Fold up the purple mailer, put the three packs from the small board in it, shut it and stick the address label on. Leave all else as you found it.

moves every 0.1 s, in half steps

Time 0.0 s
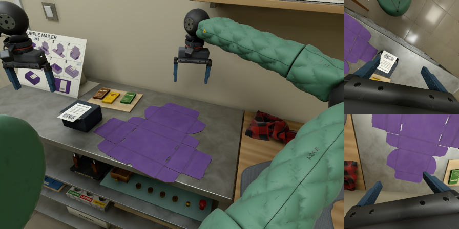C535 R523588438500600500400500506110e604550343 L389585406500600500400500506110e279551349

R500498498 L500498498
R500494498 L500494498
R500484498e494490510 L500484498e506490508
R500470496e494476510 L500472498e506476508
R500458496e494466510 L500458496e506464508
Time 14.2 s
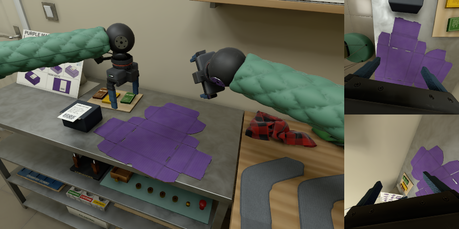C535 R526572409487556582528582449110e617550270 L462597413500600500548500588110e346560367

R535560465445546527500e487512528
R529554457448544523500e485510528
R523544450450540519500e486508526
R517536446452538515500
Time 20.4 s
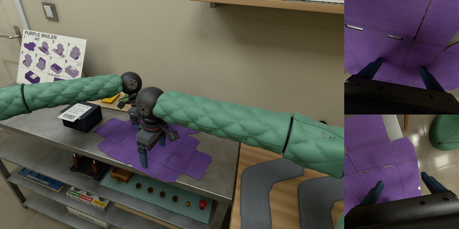C535 R490629376502600504452504413101e593562303 L485637418537591480548500587101e351588374

hold
hold
L506508496
L512510496
L520510494
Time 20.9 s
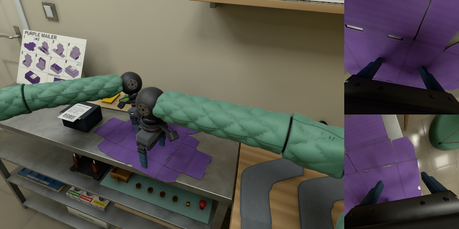C535 R490629376502600504452504412101e593562303 L485637418537591480548500587101e351589374

L528510495
L532510493
R502498498 L532510493
R502504498 L532510493
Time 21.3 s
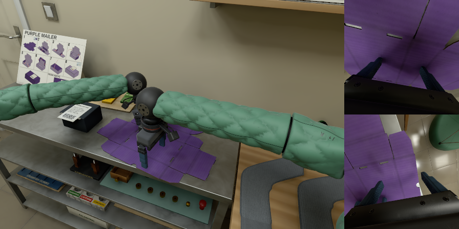C535 R490629376502600504452504412101e593562303 L490637418536591480549500587101e355589375

R502512500 L530512493
R504518500 L528512495e528510509
R504520500 L522514494e522510506
R502518498 L514518494e520514506
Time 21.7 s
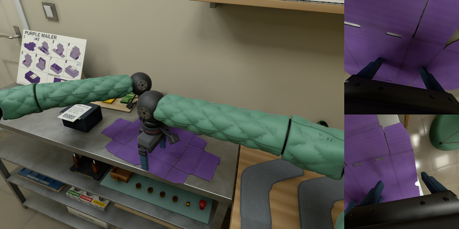C535 R490632377502600504452504413101e593563304 L494637417536591480549500587101e359588376

R502518498 L506522494e514518504
R502506500502500500500
hold
hold
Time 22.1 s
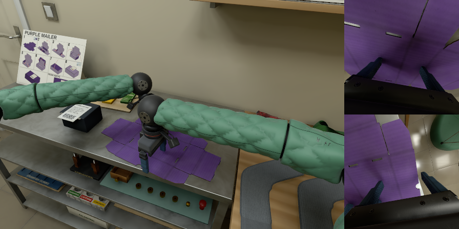C535 R491635377502600504452505413101e593566304 L494637417537591480549500587101e359588376

hold
R496504502 L504524492
R490510504 L504526492
R492510504 L504528490
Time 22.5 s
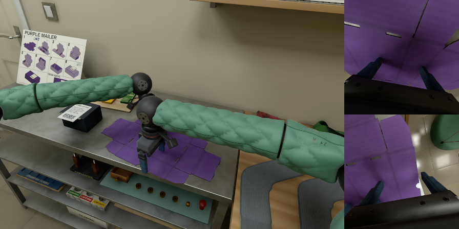C535 R489637377502600504452505413101e592566305 L494637417537591480549500587101e359588376

R498508502 L502528488
R504506502
R504502504
R504498506
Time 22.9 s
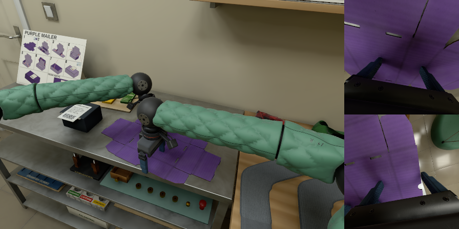C535 R490638379502600504452505413101e592568305 L494637417537591480549500587101e359588376

R506498506e496504506
R506498508
R508498510500500500497
R508498510
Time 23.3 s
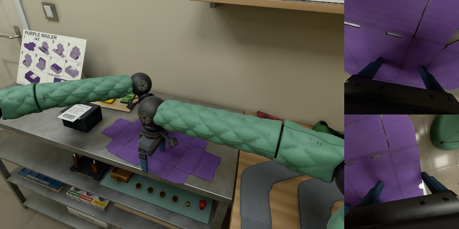C535 R490638379501600502452502412101e592568306 L494637417537591480549500587100e359588376

hold
R500498496500500500500 L502498500500500500500
R498498496
hold
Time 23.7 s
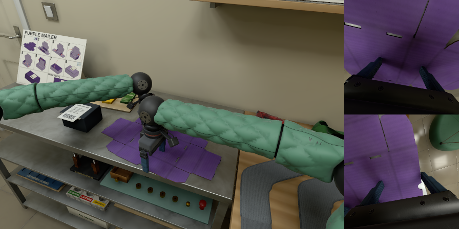C535 R490638379501600501452502412099e592568306 L494637418537591479549500587101e359588376

hold
hold
R498498494
R496498490
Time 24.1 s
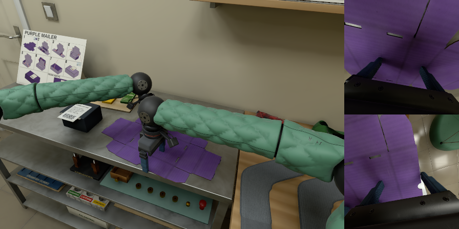C535 R490638379501600502452502412099e592568306 L494637417537591479549500587101e359588376

R496496488 L502502496
R496496490 L502506498
L502510498
L502514498
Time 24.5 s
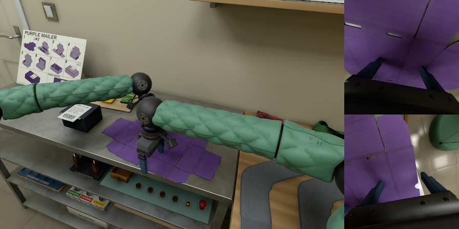C535 R489638378501600502452502412099e592567306 L494637417537591479549500587101e359588376

L502518498
L502520498
R502498498
hold
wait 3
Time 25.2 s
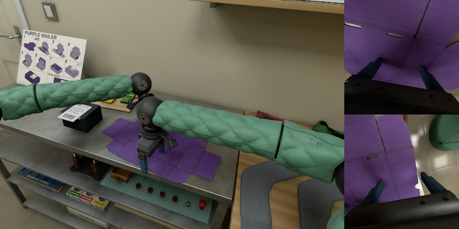C535 R489638378501600502452502412099e592568306 L494637417537590479549500587101e359589376

R504498502502500500500 L500524494
R506498506504500500500 L498526492
R508498506 L498528490
R506498504502502498500 L498530490
